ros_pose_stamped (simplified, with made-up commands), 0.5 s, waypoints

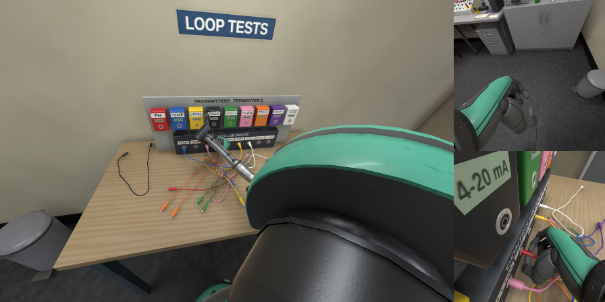R 503 -563 41, 46 -23 -86, -64 -76 -14, 3, tips 20 34 107, 19 58 108, 6 45 62, -10 43 56, -23 42 50. L 422 420 175, 37 -26 -89, -25 -95 18, 9, tips 17 -30 107, 18 -65 107, 7 -43 74, -10 -40 66, -21 -39 59. Base. Head -52 37. Camera 88 -68 557, 45 -63 -64, -78 -62 6
right_pose: {position: {x: 0.5029, y: -0.5627, z: 0.0407}, orientation: {x: 0.899, y: -0.346, z: 0.268, w: 0.026}}
right_gripper: {position: 0.0025}
right_thumb: {thumb_x: 0.0195, thumb_y: 0.0339, thumb_z: 0.1065}
right_index: {index_x: 0.0186, index_y: 0.0580, index_z: 0.1085}
right_middle: {middle_x: 0.0064, middle_y: 0.0448, middle_z: 0.0624}
right_ring: {ring_x: -0.0103, ring_y: 0.0428, ring_z: 0.0557}
right_little: {little_x: -0.0226, little_y: 0.0422, little_z: 0.0504}
left_pose: {position: {x: 0.4217, y: 0.4198, z: 0.1747}, orientation: {x: 0.966, y: -0.106, z: 0.204, w: 0.114}}
left_gripper: {position: 0.0094}
left_thumb: {thumb_x: 0.0173, thumb_y: -0.0296, thumb_z: 0.1067}
left_index: {index_x: 0.0175, index_y: -0.0648, index_z: 0.1075}
left_middle: {middle_x: 0.0066, middle_y: -0.0431, middle_z: 0.0736}
left_ring: {ring_x: -0.0096, ring_y: -0.0405, ring_z: 0.0657}
left_little: {little_x: -0.0212, little_y: -0.0386, little_z: 0.0593}
base: {forward: 0.0000, left: 0.0000, turn_left: 0.000}
head: {pan: -0.900, tilt: 0.644}

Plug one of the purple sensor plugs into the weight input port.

right_pose: {position: {x: 0.5029, y: -0.5625, z: 0.0403}, orientation: {x: 0.899, y: -0.346, z: 0.268, w: 0.026}}
right_gripper: {position: 0.0108}
right_thumb: {thumb_x: 0.0185, thumb_y: 0.0290, thumb_z: 0.1069}
right_index: {index_x: 0.0172, index_y: 0.0655, index_z: 0.1084}
right_middle: {middle_x: 0.0064, middle_y: 0.0437, middle_z: 0.0715}
right_ring: {ring_x: -0.0102, ring_y: 0.0405, ring_z: 0.0620}
right_little: {little_x: -0.0215, little_y: 0.0412, little_z: 0.0545}
left_gripper: {position: 0.0097}
left_thumb: {thumb_x: 0.0172, thumb_y: -0.0295, thumb_z: 0.1067}
left_index: {index_x: 0.0175, index_y: -0.0647, index_z: 0.1077}
left_middle: {middle_x: 0.0066, middle_y: -0.0438, middle_z: 0.0729}
left_ring: {ring_x: -0.0096, ring_y: -0.0405, ring_z: 0.0656}
left_little: {little_x: -0.0206, little_y: -0.0388, little_z: 0.0585}
base: {forward: 0.0001, left: -0.0001, turn_left: 0.000}
head: {pan: -0.899, tilt: 0.644}
